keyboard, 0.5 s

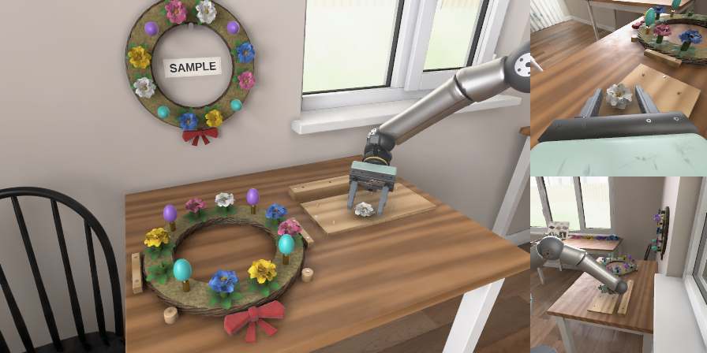R 242 420 673, -36 47 -81, -91 0 41, 60. Base. Camera 454, 0 45 89, 100 0 0

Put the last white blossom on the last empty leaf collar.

> s1 x21
